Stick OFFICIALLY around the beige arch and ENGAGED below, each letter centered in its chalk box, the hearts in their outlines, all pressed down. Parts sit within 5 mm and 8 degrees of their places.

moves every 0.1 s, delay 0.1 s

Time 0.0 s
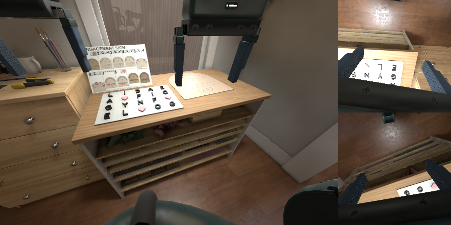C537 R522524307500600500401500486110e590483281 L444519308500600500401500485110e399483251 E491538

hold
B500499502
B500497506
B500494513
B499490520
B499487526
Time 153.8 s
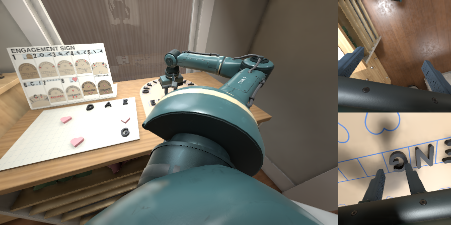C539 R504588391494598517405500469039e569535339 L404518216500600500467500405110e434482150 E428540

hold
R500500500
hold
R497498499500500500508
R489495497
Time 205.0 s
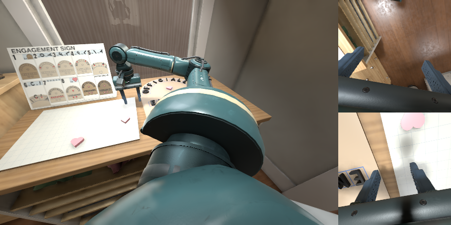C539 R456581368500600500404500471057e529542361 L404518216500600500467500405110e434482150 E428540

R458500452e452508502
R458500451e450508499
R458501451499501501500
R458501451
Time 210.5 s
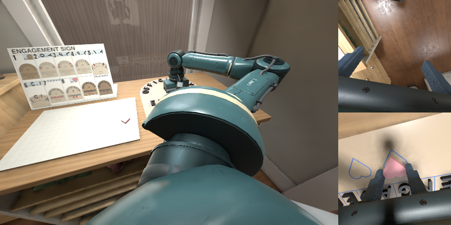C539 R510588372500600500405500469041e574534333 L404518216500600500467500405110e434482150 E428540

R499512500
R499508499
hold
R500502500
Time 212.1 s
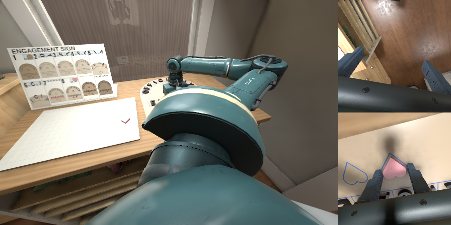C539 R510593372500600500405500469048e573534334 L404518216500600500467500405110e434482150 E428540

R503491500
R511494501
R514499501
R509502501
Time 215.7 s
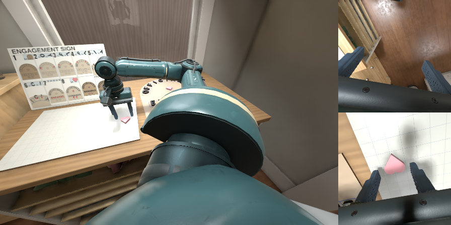C539 R450587347500600500404500474057e522544362 L404518216500600500467500405110e434482150 E428540

R500512501
R500507500
hold
R500500500
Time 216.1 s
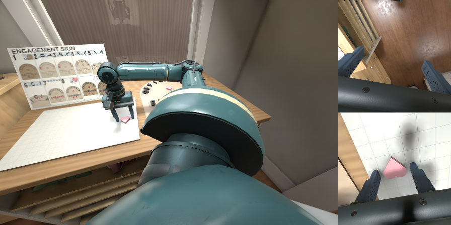C539 R450592347500600500404500474057e523544362 L404518216500600500467500405110e434482150 E428540

hold
R500500500501500500460
R500500500501500500460
R500500500500500500460
R500500500500500500460
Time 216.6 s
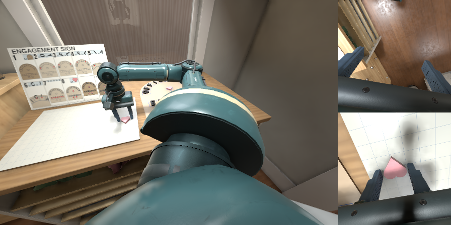C539 R450592347500600501404500474044e523544362 L404518216500600500467500405110e434482150 E428540

R501500500500500500490
R500500500500500500490
R500499500500500500490
R501494501
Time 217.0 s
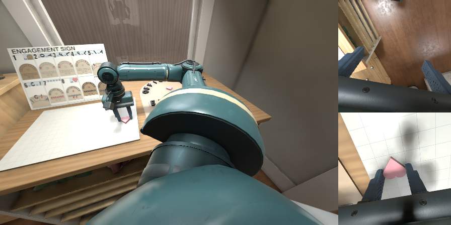C539 R450592347500600501404500474041e523544362 L404518216500600500467500405110e434482150 E428540

R504487502
R512480505
R523476509
R538481515
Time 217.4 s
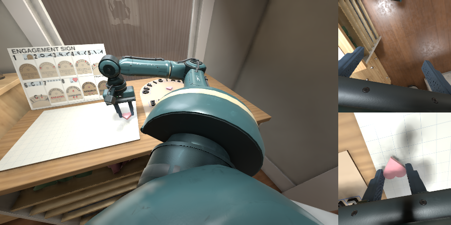C539 R454585349499600501404500474041e526543362 L404518216500600500467500405110e434482150 E428540

R549489520500499499500
R554495522e556488480
R555498522499499499500e555490474
R555500521499499499500e552491470
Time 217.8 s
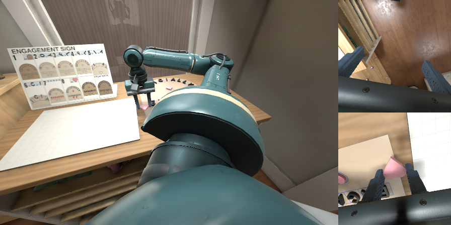C539 R475580357499600501404500473041e546537355 L404518216500600500467500405110e434482150 E428540

R555500522500499499500e546492468
R554499522500499500500e540495467
R554500522500499499500
R554502522500499499500
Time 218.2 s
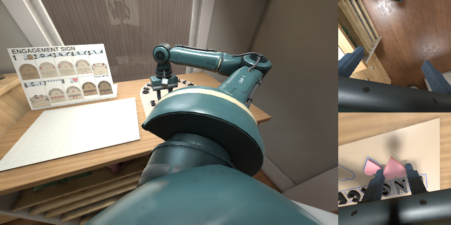C539 R499581366499600500404499471041e567534341 L404518216500600500467500405110e434482150 E428540

R553505522
R548510520500499500500
R540513517e514505481
R529512512
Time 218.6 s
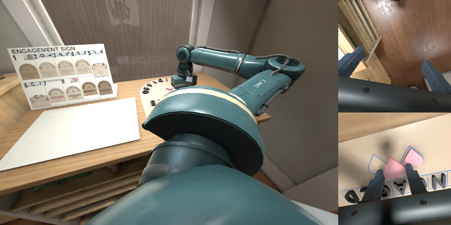C539 R522584375500600500405500470041e578532328 L404518216500600500467500405110e434482150 E428540

R519509508
R510505504
hold
hold
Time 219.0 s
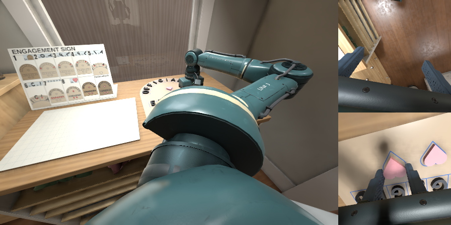C539 R529588378500600501405500470041e581534324 L404518216500600500467500405110e434482149 E428540

hold
hold
R500507501499499500500
R500513501
R500514501
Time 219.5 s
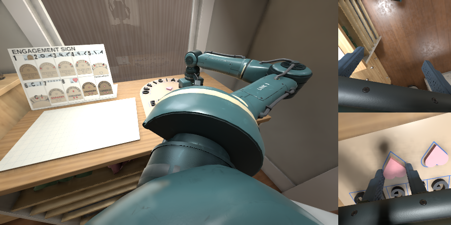C539 R529590378500600500405500469041e580534324 L404518216500600500467500405110e434482150 E428540

R500510500
R500506500
hold
hold
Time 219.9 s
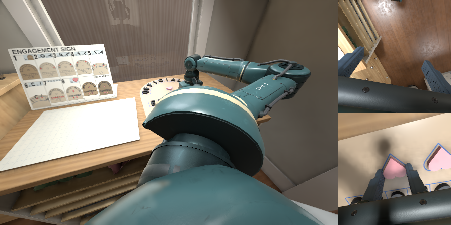C539 R529593378500600500405500469041e580535324 L404518216500600500467500405110e434482150 E428540

hold
R500500500
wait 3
R500500500500500500510
R500500500500500500507
hold
hold
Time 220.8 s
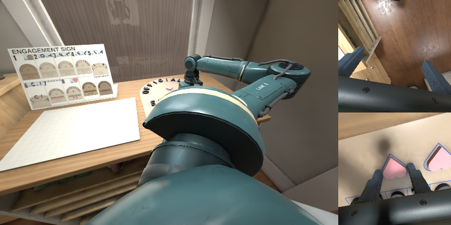C539 R529593378500600500405500469048e580535324 L404518216500600500467500405110e434482149 E428540

R500498500
R500493500
R503491500
R510494501
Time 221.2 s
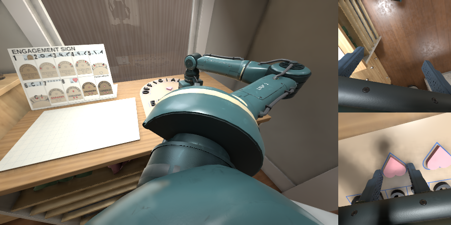C539 R529591378500600500405500469048e580535324 L404518216500600500467500405110e434482149 E428540

R514499502
R509502502
R503504501
R500506500
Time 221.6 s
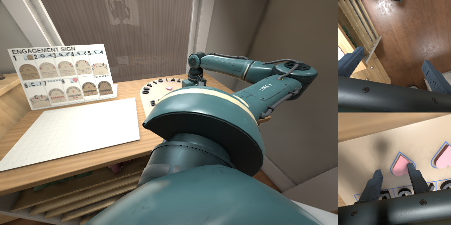C539 R533591379500600500405500469048e581534322 L404518216500600500467500405110e434482149 E428540

R499506500
R500506500
R500501500
R500490500
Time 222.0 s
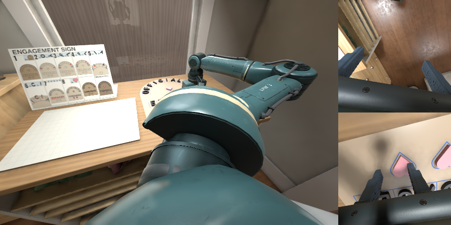C539 R533592379499600500405499469048e582534322 L404519216500600500467500405110e434482150 E428540

R499483499
R500487499
hold
hold
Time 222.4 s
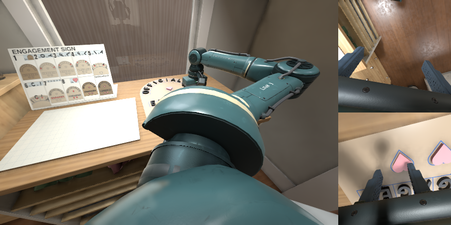C539 R533587379500600500405500469048e582533322 L404518216500600500467500405110e434482150 E428540

hold
R499491500500500500540
R499480500500500500540e499498501
R500467500500500500540e498495502
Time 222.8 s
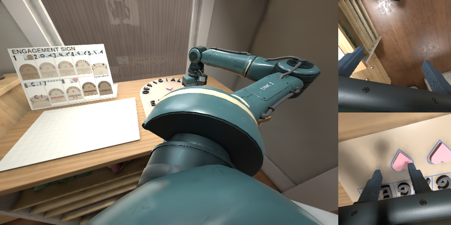C539 R533584379500600500405500469054e581532322 L404518216500600500467500405110e434482149 E428540

R500459500500500500540e497491503
R500455500500500500540
R500456500499500500534e494479503
R500465500e494477501
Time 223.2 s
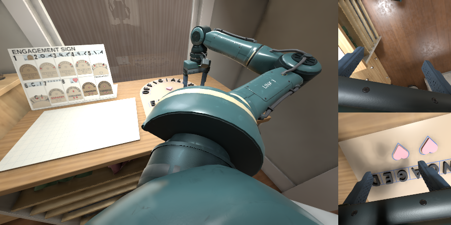C539 R533566379500600500405500469090e580529323 L404518216500600500467500405110e434482149 E428540

R500475500
R500487500
R500496500
hold
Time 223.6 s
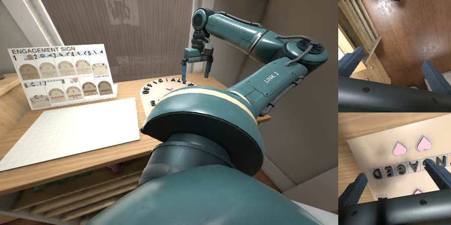C539 R533557379500600499405500469110e578522323 L404518216500600500467500405110e434482149 E428540

hold
hold
hold
hold
